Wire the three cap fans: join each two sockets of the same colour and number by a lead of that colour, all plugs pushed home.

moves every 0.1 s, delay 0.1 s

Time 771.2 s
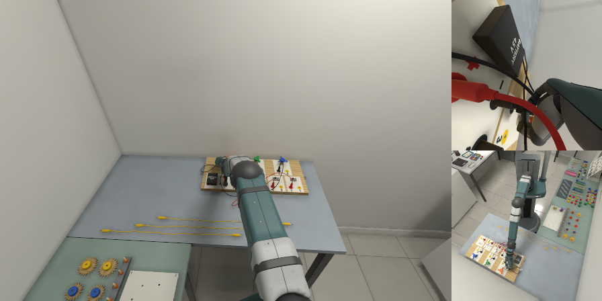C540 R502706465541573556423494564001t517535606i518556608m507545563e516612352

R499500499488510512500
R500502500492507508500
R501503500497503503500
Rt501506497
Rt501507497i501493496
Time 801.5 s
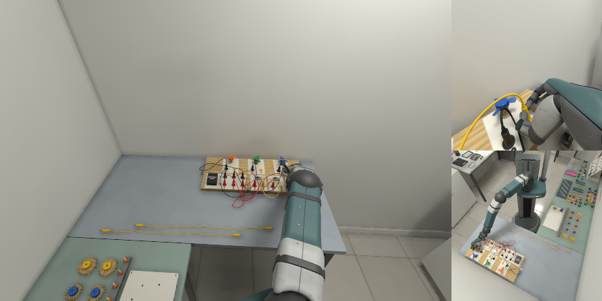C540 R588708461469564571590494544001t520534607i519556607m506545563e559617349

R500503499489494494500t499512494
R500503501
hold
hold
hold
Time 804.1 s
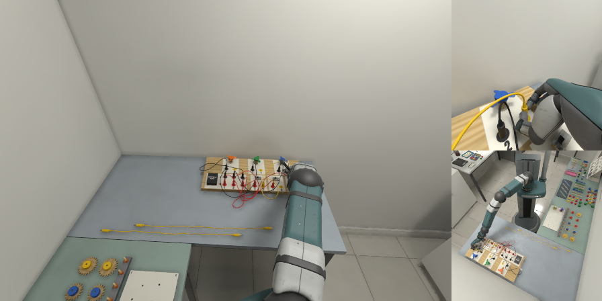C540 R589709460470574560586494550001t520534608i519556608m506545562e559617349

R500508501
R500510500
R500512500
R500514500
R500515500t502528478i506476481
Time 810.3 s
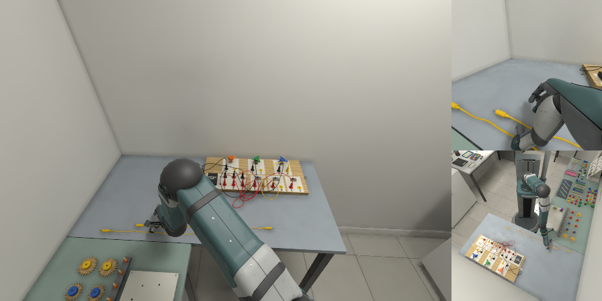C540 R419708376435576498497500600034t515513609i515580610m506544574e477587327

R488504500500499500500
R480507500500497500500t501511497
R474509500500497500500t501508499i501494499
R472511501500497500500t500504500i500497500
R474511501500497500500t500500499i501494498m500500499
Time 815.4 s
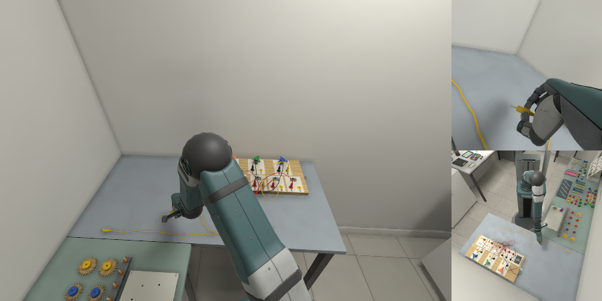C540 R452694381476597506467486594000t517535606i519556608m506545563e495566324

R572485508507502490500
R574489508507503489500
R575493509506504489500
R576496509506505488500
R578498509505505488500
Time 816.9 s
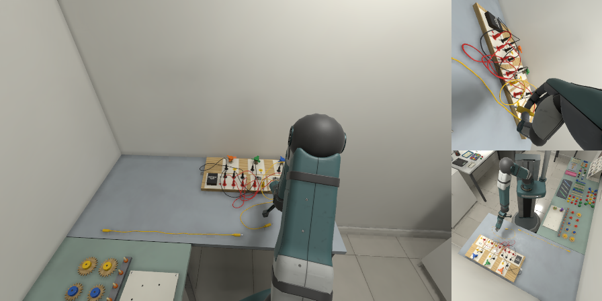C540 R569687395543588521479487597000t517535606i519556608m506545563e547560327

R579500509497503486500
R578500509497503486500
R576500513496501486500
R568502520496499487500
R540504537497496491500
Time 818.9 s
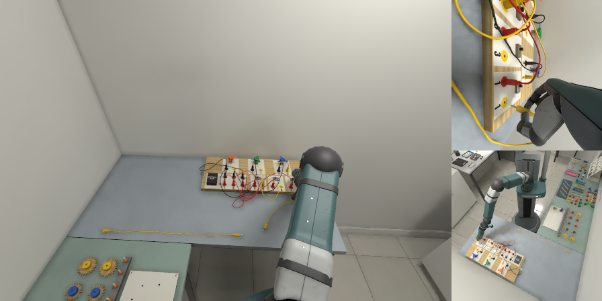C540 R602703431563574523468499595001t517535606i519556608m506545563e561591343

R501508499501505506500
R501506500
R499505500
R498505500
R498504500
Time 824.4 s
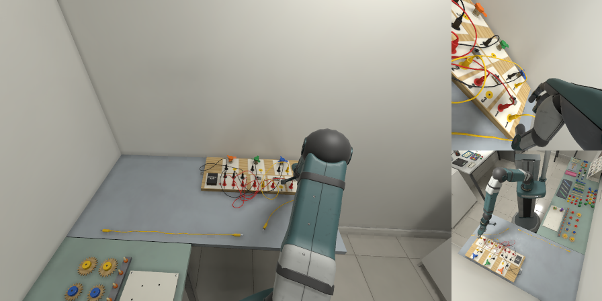C540 R587688419520598505514492599034t515513609i515581611m507544574e555571334

R469493453496507510500
R462500444497501504500
R461504442497496501500
R462509443497494499500
R464513447497494499500
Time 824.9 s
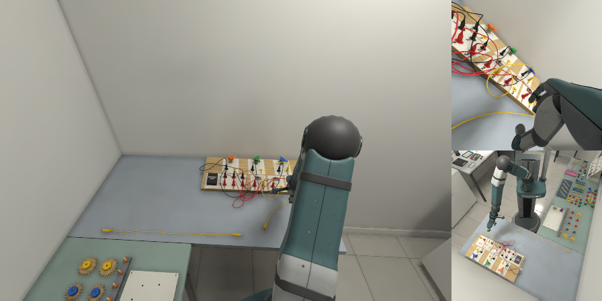C540 R569688391512599500517498599034t515513609i515581611m507544574e548557324

R467521453498494500500
R471526460499495500500
R478526470499497500500
R485521480499498500500
R492512490
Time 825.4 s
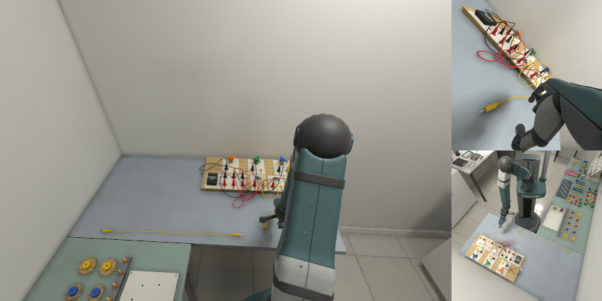C540 R556699372512599499510500600034t515513609i515581611m507544574e546560327

R497505496
R500500500500500500500
hold
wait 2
R497503502501494495500t502511497i502488497
R494507504503486490500
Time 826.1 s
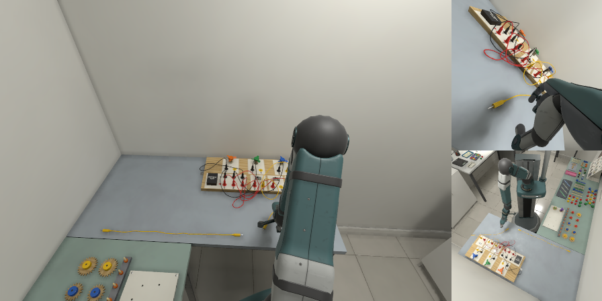C540 R555700371513599499509500600034t515513609i515580611m507544574e546561329

R490511506505477483500t502511497
R487513507507471477500t501508499i500494499
R485515508508468473500t501505500i500497500
R486517508509469472500t500500499i501493498m500500499
R488518507508475475500t500498500i500497500m499500500
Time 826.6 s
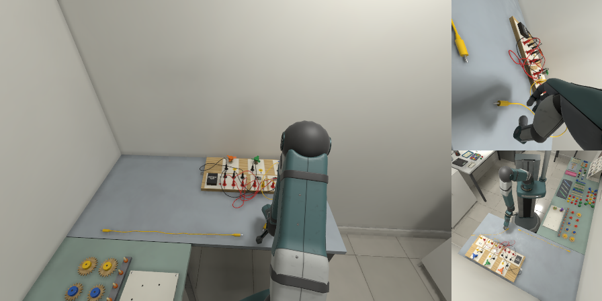C540 R551706376544587523462495592012t517528607i517567608m507544574e541573339

R491517505506481480500t500501500
R494516503504489488500
R497515501t501510496i502490495m500500498
R499514500t500502500i500501500m501500500
R500512500i500502501
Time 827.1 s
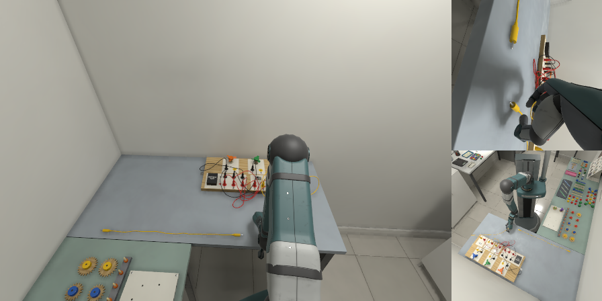C540 R548714378556572541441500581005t518532605i518560606m506544573e539586347

R500511500
R500509500m500500501
Rt500499500
hold
Rt501499500
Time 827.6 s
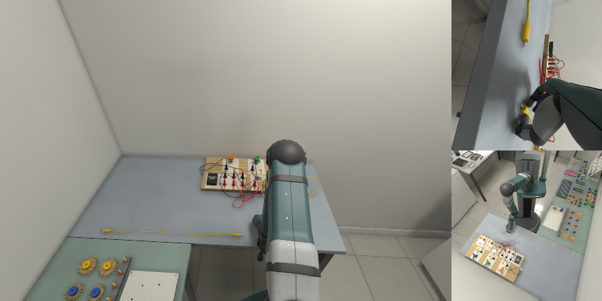C540 R548718379556572541441500581009t517530606i518564607m507544574e539590348

hold
R500502499t501504501i500496501
hold
Rt501504500i501495500
Rt501503500i501495500
Ri501495500
Ri500495500
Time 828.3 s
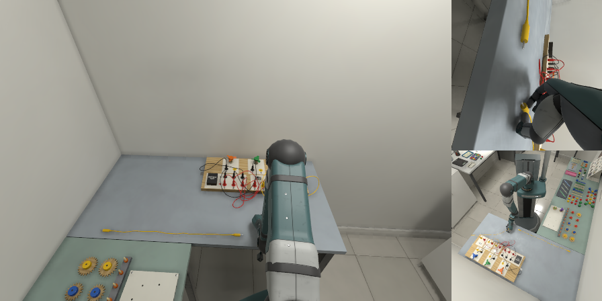C540 R548717379556572541441499581003t517534606i518560608m507544574e539590348

Rt500498499i500499499m500500499
Rm500500498
Rt500500499i500498499m500500497
hold
Rt501501500m500500498
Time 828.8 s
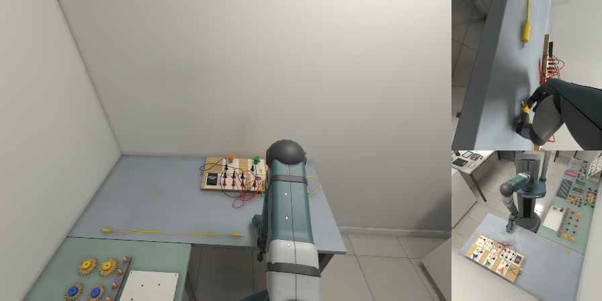C540 R548718379556572541441499581004t517533606i518559607m507544572e539590348

hold
hold
R501502499498502503500
R501502500496505507500
R501502500494510512500
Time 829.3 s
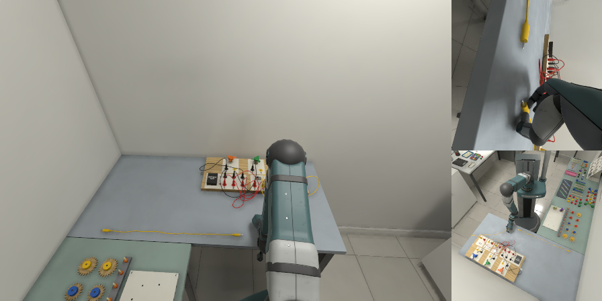C540 R548718379555574539443499582003t517534606i518559607m507544571e540588347

R501502499492514517500
R501501499490518520500
R501501499490521522500
R502501500492523522500
R502501500495525521500
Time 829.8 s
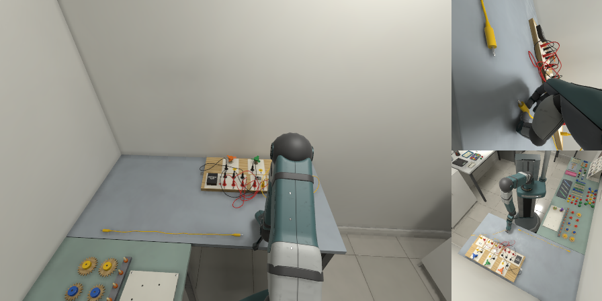C540 R547718378535593513470498595002t518534606i518558607m507544571e541580343

R502501500498526521500
R501501499500526520500
R501501499501526520500
R502501499501526519500
R502501499504526519500
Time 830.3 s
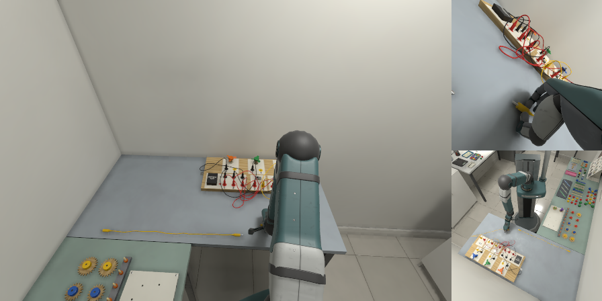C540 R547719377501600502517497598002t518534606i518558607m507544571e544579342

R501501499507526519500
R500501499509525518500
R501502499511524518500
R501502499512522517500
R500502499511519515500
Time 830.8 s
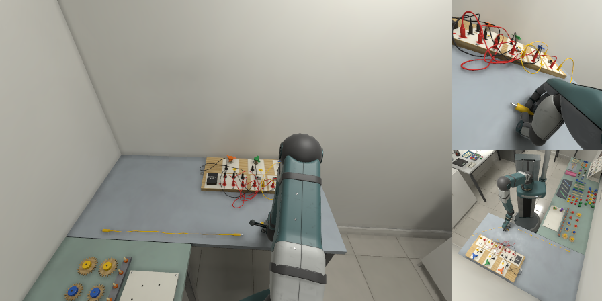C540 R546719377473594522559498580002t518534605i518558607m507544571e547584345

R500502499508513511500
R500502499505509508500
hold
R500502500501501501500
hold
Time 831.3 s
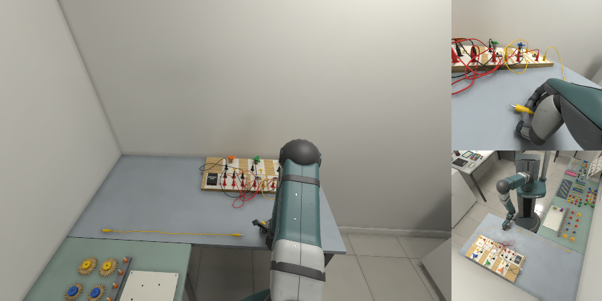C540 R546719378465586537573500568002t518534605i518558607m507544571e547588346

hold
Rt499502500i500498500
R500501500t499505498i501495498m500500499
Rt500509496i502492496m500500497
R499500500t500510495i502491495
R499490500t500510496m500500497
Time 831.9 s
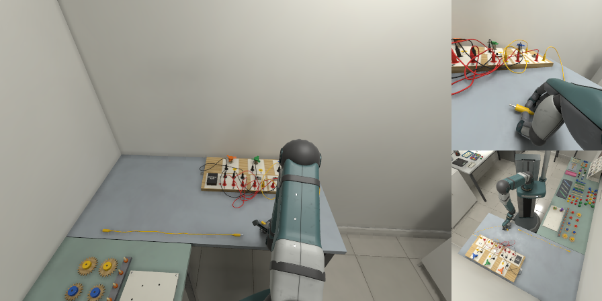C540 R546719377465586538573500568000t518535605i519556607m507544569e547588346

R500478502500499499500t500508497i500493497m500500497
R502468507500495495500t500505498i500496498m500500497
R503463514500490490500t500504499i500497499m500500497
R505461523500485483500t501504498
R506462530500480478500m500501498
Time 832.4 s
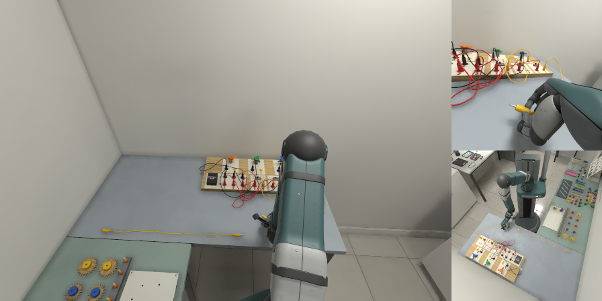C540 R547705381470589535566493575000t517535606i519557607m507544564e545572338

R506465534500478475500i501496498
R506470534500478475500
R506477533500479475500i501495498
R507484533500480474500t500506497i501494497
R507491533500480473500t500507497i501493497
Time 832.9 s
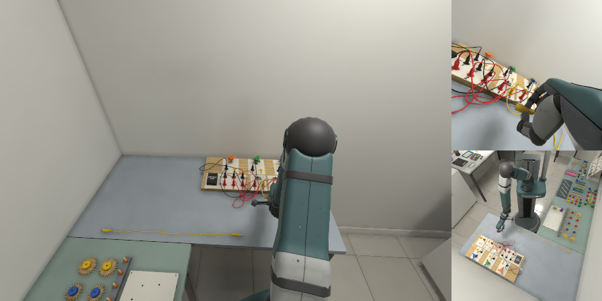C540 R551690398501596529525472593001t517535606i519557607m507545563e542563331

R506495532501480473500i501493496
R506498532501481473500t501509496i501492496
R506499532501481472500t502510495i502491495
R506500531500482472500
R507500531501482471500t501511495i502490495
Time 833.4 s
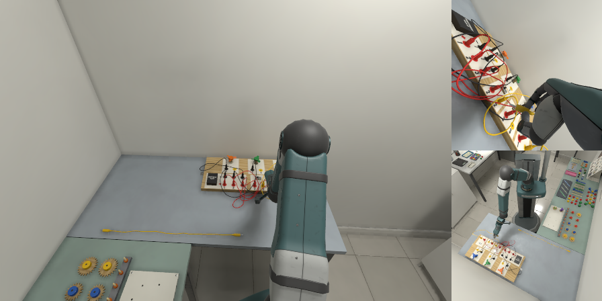C540 R556688415536586536477471593000t517535606i519556607m507545563e542569336

R507500531501483471500
R507501532501484471500
R505501536501485472500
R502502541501486474500
R495503548501489482500
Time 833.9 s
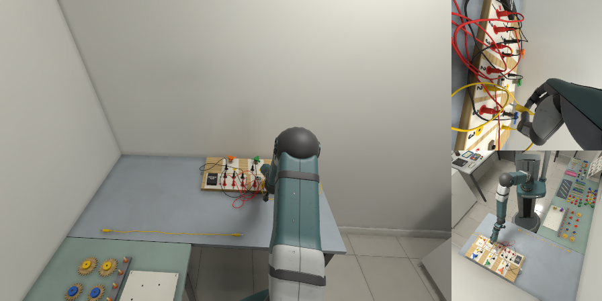C540 R561687434561560551441492580000t517536606i519556608m507545563e541579343

R489505555501492490500
R485507556500495496500
R483510552500496499500
R487517537
R491524522
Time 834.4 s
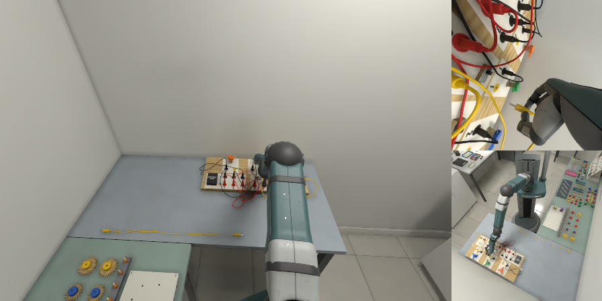C540 R555691461563551559431500573000t517536606i519556608m507545563e538598351

R494526510500499501500
R496523503
R498513500t501509495i501492495
R499505499t501506497i501495497
Rt501505498i501495498
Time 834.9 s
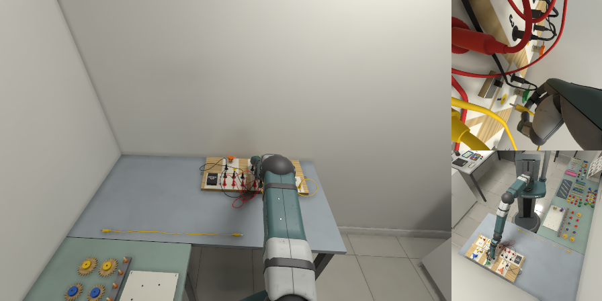C540 R554701465562552559431500572000t517536606i519556607m507545563e537607353

hold
hold
R503499501496505509500
R504499501492509516500
R503501501493507513500i501494497
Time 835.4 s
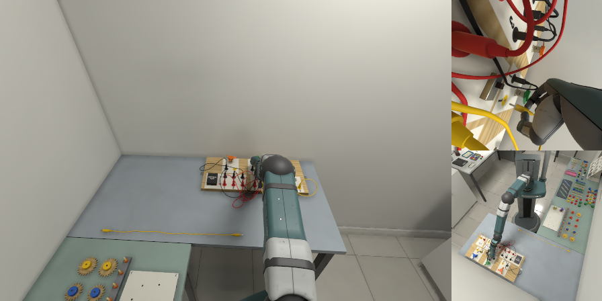C540 R554701465560559554434497575000t517535606i519557608m507545563e538606353

R501506500i501495497
R500507500
R500507500
R500505500
R499505500
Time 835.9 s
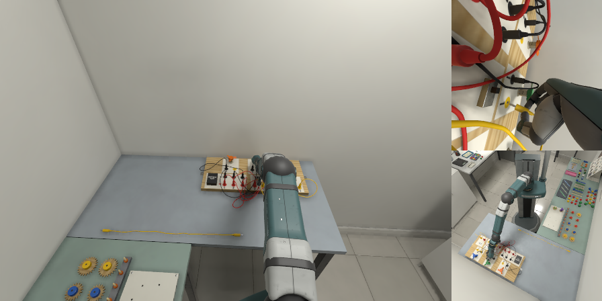C540 R555704465557566549438496578000t517535607i519557608m507545563e538609353

R499504499
R499503499
R499502498t501506497i501494497
R498502498t501507497i501493497
R496502497t501508496i501492496
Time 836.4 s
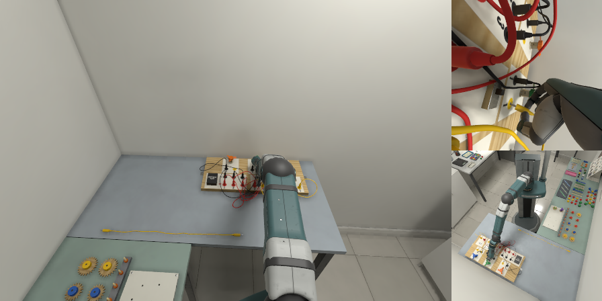C540 R554705464557566549438495578000t517535606i519557608m507545563e538609353

R494502496500500501500t502509495i502491495
R495501496499501503500t501510495i502490495
R496502496497503505500t501511494i502489494
R498503498497502504500
R499504499498501502500t502511494
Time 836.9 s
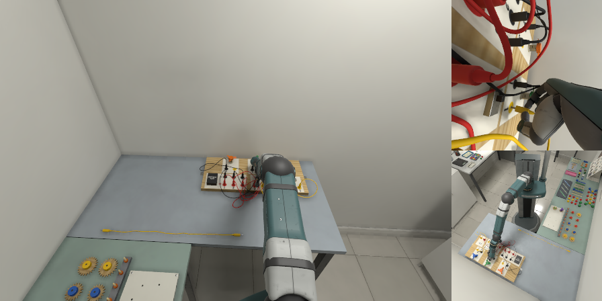C540 R552706463555570546440494580000t517535606i518556608m507545563e537608353

hold
hold
hold
R499502499
R499501499
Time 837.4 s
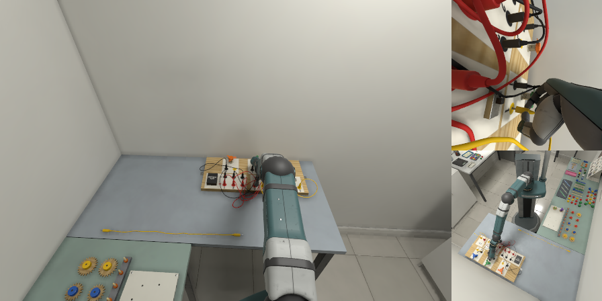C540 R552706463554571546440494580000t516536606i519557608m507545563e537608353

R499502499
R499503499
R499504499
R499504499
hold
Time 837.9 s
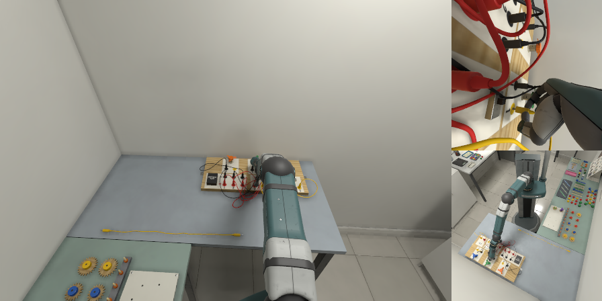C540 R552707463554571546440494580000t517535606i519557608m507545563e537609353

hold
R499502498t503518489i503483489m500500501
R499501498t505526482i506477482
R499502498t505527480i506476480
R499504499i506475480m500500499
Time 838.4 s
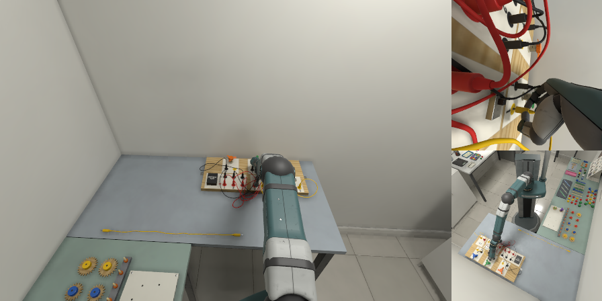C540 R552707462554571545440494580000t517536607i518557608m507545564e537608353

R499507499
R499510499
R499512499
R500513499
R500513499
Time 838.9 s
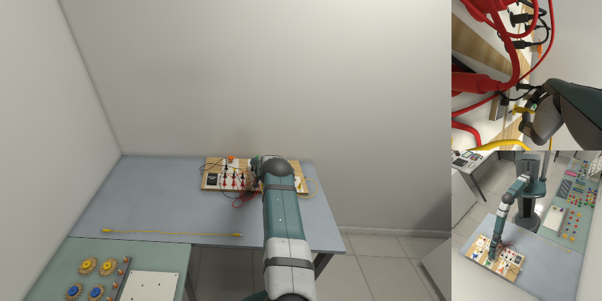C540 R552708463554570546440494580000t515537606i518557608m507545563e537610354

R500514499
R500514499
hold
hold
R501506500t507525483i506477482m500500501
R501501500t505513493i503488491m500499505
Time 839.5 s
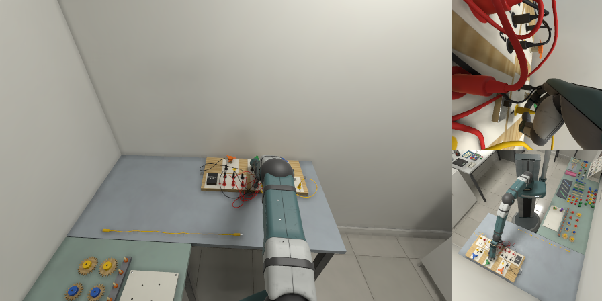C540 R552708463554571546440493580000t515536606i518557608m507545563e537610354

R501500500t503499500i500502498m500499506
R501500500500500500500t502493500i499508499m500498508
R501496500498502503500t502492500i499510500m500500505
R502491501495505507500t501492500i499509501m499500504
R502489501492509512500t500497500i499506500m499501504
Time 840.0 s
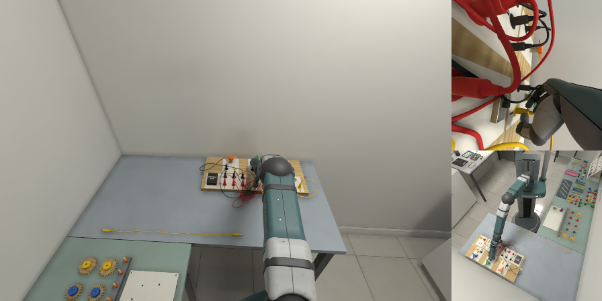C540 R552707462553574543442494581009t518530606i518565607m507543571e538608353

R502490501490513517500i500501500m499501504
R502494502489518521500t500501500i500498500m500501504
R502498502490521523500t500501500
R501500501492523523500
R501500500495524523500
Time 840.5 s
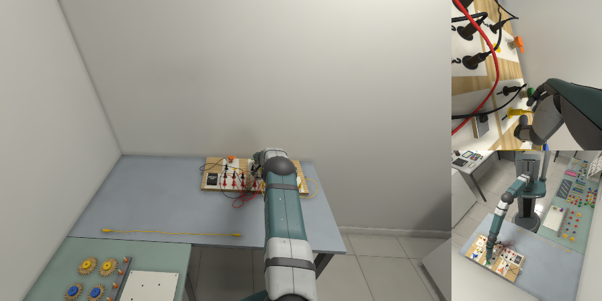C540 R552705462532594516470494595012t518528607i517566608m506544576e539609353

R501501500497525522500i500499500
R501503500499525522500m500500499
R501507500501524520500
R501510499503521517500
R500511499503516513500
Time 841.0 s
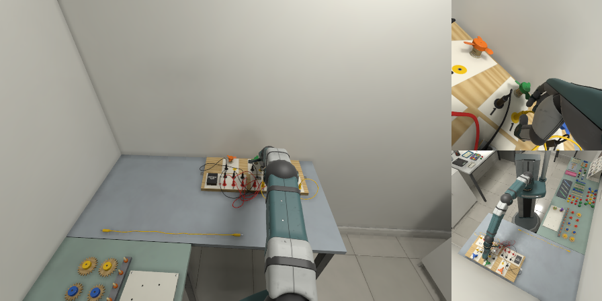C540 R551706462498600507516494598011t517529607i517565608m506544574e541612353

R500509499502511509500
R500507499
hold
R499503500500500500500
Rm500500502
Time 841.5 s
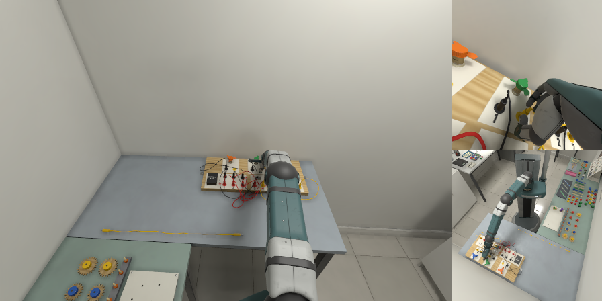C540 R551709461488599510530494595011t517529606i517565608m506544573e542613353

hold
Rt500505500i501495500
R500503500m500500501
R501503499i500495500
R501503499t500501500i500495500
Rt500497500i500495500
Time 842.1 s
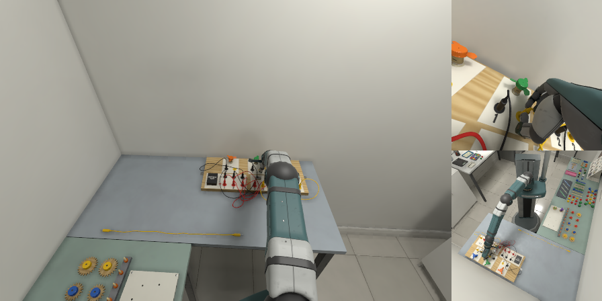C540 R551709461488599510530494595004t518533607i518560608m506544573e542613353

Ri501495500
Ri501495500
Rt500503499i500498499m500500501
Rt501508497i501494496m500500498
Rt501512495i502491494m500500497
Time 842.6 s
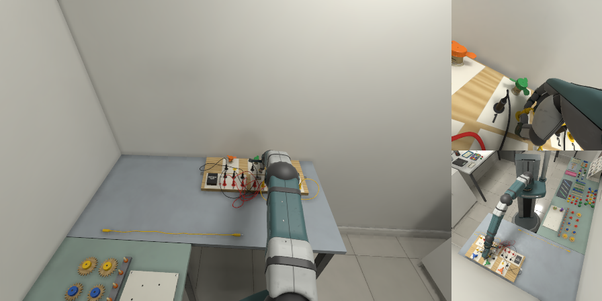C540 R551709461488599510530494595002t518532606i519555608m506544572e542614353

R500502500t501512495i502490494m500500497
Rm500500497
Ri501489494m500500497
Rm500500497
Rt501511494m500500497
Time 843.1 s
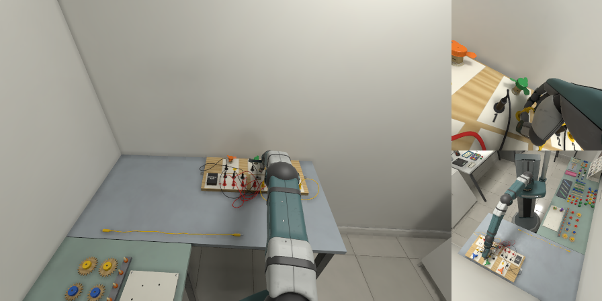C540 R551709461488599510530494595001t518534606i521555608m506544567e542614353

hold
R500502501m500500497
R501502502
hold
hold
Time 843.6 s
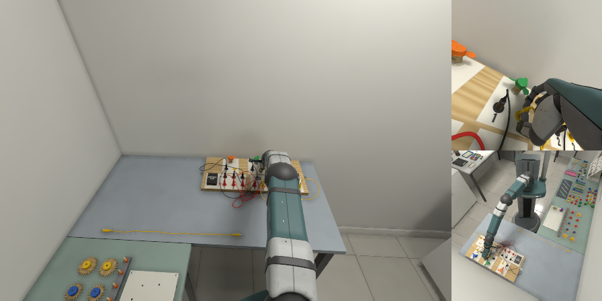C540 R552709462488599510530494595001t518534606i522555609m506544564e542614353

R500502501t501514493i500486491m500501499
R500503501t503522486i502479484m500501500
R500505501t504527481i504475479
R501507500i505474478
R501510500m500500499
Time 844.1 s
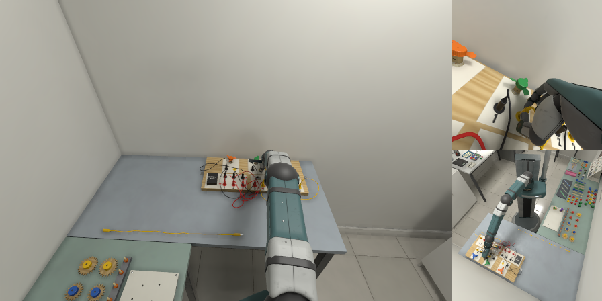C540 R551709462488599510530494595002t518534606i519556609m506545564e542615354

R501513500t503528480
R500514500i506474478
R500516500
hold
hold
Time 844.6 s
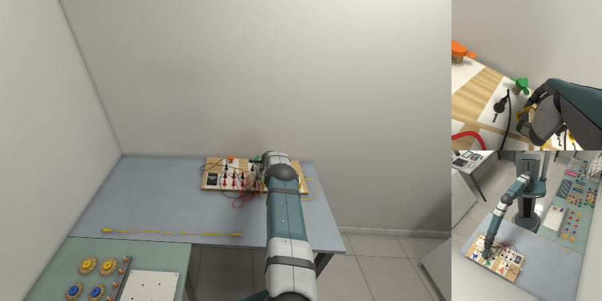C540 R551710462488599511530493595001t517534606i519556608m506545563e542616354

R500513501
hold
Ri506474479
R500507501t504523485i505479484m500499502
R500500501t502510495i502493494m500499506
R500498501t501498499i499506499m500498510
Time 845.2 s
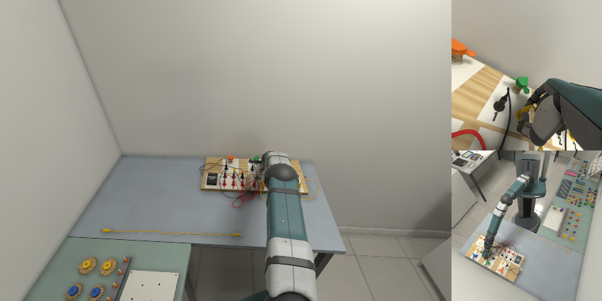C540 R551710461488599510531494595001t517534607i519556608m506545564e542615353

Rt501495500i499509499m500499509
R499497501t501494500i498510500m500500508
R499498501i499505501
R498499500t500499500m499501505
R498499500i500499500
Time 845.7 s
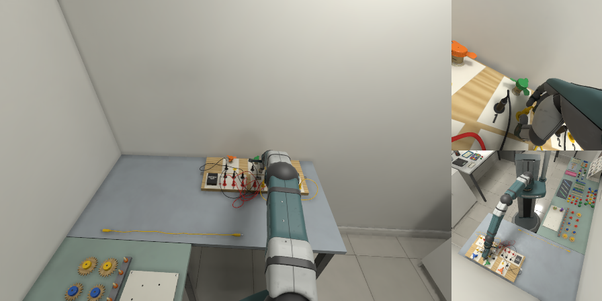C540 R551709461489599510530494595011t518529606i517565608m506543575e542614353

Rt500501500i500499500
hold
hold
R501489499t499490502i499509500m501500500
R501476497t498486503i498515503
R500462490498497497500t498487503m500500499
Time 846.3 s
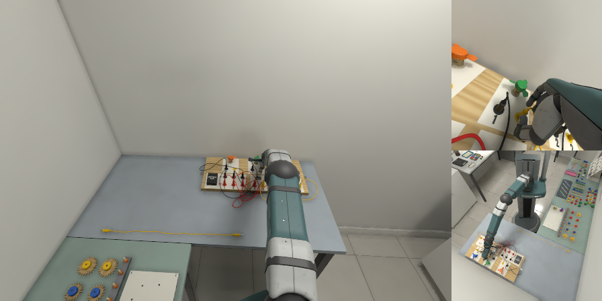C540 R551704461489599510530494595021t517522608i517572609m506544577e542609352

R496456480496493495500t498491501m500500498
R489458465495491494500
R482466451495490494500
R477480439496493497500m500500499
R475493433497498501500
